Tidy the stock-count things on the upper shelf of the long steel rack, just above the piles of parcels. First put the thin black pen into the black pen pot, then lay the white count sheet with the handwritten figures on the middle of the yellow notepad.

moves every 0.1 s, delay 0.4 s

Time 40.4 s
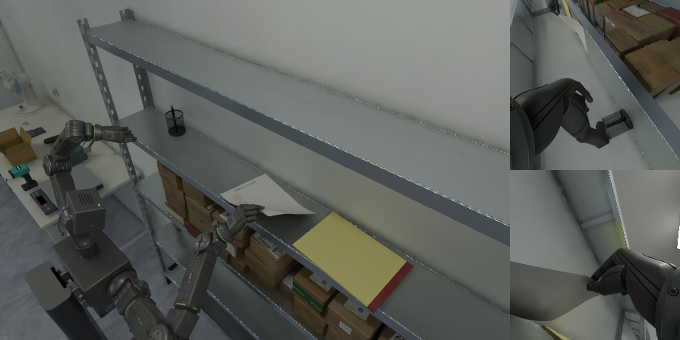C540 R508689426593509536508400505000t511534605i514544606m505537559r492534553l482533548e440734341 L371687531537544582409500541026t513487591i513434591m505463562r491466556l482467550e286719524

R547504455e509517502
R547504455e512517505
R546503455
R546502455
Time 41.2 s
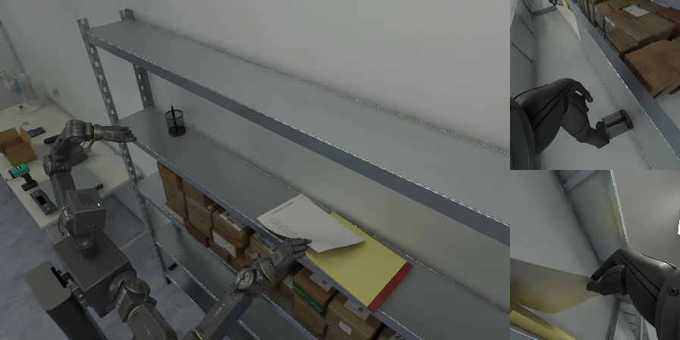C540 R542692395593509535508400505000t511534605i514544606m505537559r492534553l482533548e446747341 L371687531537544582409500541026t513487591i513434591m505463562r491466556l482467550e286719524

R522504476500501501500
R524508475499501503500
R525512475499501505500
R525516476498501506500
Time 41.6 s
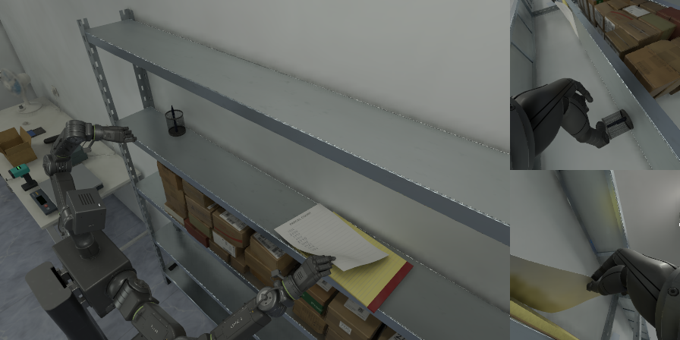C540 R555693383593510535509401505000t511534605i514544606m505537559r492534553l482533548e452749347 L371687531537544582409500541026t513487591i513434591m505463562r491466556l482467550e286719524

R524519478498501507500
R520518481498501507500
R515514485498501506500
R508508491499501504500
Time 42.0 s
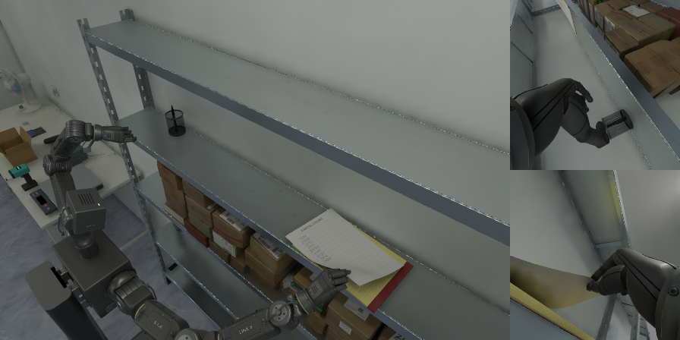C540 R564697374593515535513401506000t511534605i514544606m505537559r492534553l482533548e455745352 L371687531537543582409500541026t513487591i513434591m505463562r491466556l482467550e286719524

hold
R499499499500500501500
hold
hold
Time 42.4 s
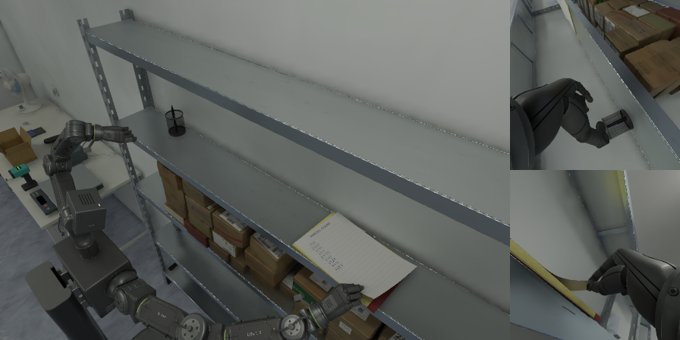C540 R571703368591523534521403508000t511534605i514544606m505537559r492534553l482533548e459740359 L371687531537543582409500541026t513487591i513434591m505463562r491466556l482467550e286719524

hold
hold
hold
hold
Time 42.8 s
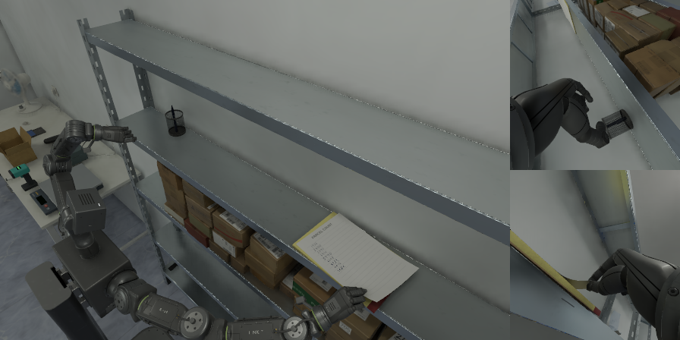C540 R572704367591524534522403509000t511534605i514544606m505537559r492534553l482533548e459740360 L371687531537543582409500541026t513487591i513434591m505463562r491466556l482467550e286719524

R496498500
hold
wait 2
R498499501
R497499503500499500500
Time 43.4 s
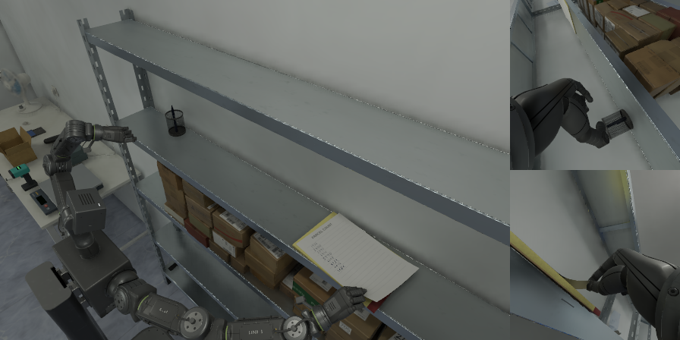C540 R572703367591524534522403508000t511534605i514544606m505537559r492534553l482533548e459740360 L371687531537544582409500541026t513487591i513434591m505463562r491466556l482467550e286719524

R497499505500497500500
R496499506500496500500
R497499506500496500500
Rt501503499i500498499m500500501
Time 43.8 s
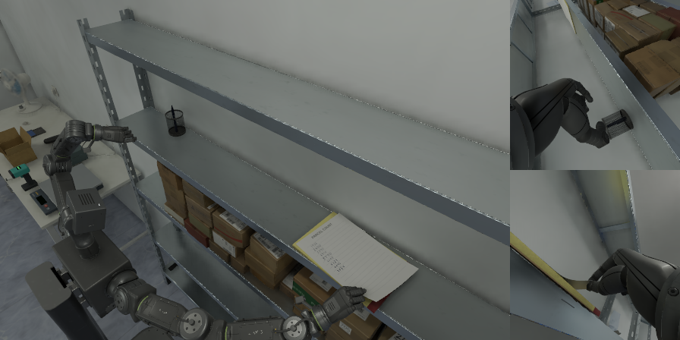C540 R572704368591524534522403509000t511534605i514544606m505537559r492534553l482533548e459740360 L371687531537544582409500541026t513487591i513434591m505463562r491466556l482467550e286719524

Rt501497499i499504500m500500502r500500502l500500501
Rt501493500i499508500m500500503
R497498500t501492500i499508500
Rt501494500r500500501l500500501
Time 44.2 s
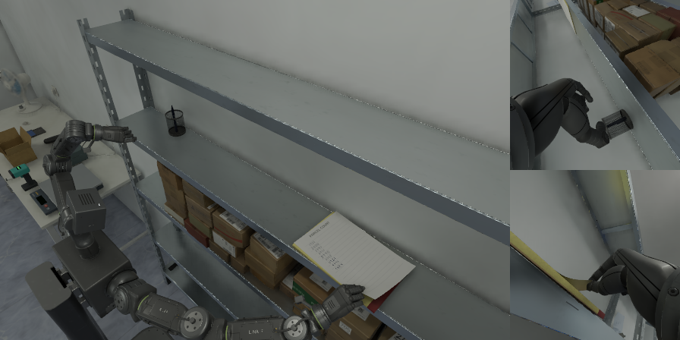C540 R571704370589524538522403510000t511534605i514544606m505537559r492534553l482533548e459739361 L371687531537544582409500541026t513487591i513434591m505463562r491466556l482467550e286719524

Ri500502500r500500501
hold
R497499499l501500501
R491500493
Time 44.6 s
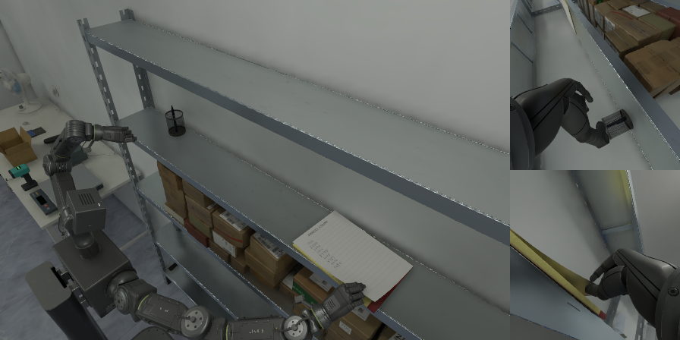C540 R571704370589524538522403510005t512527605i513552606m505537562r492534555l482533549e459739361 L371687531537544582409500541026t513487591i513434591m505463562r491466556l482467550e286719524

R485502485
R477506476
R473509471
R471509473500499499500
R473506477e501552493 Le501500500
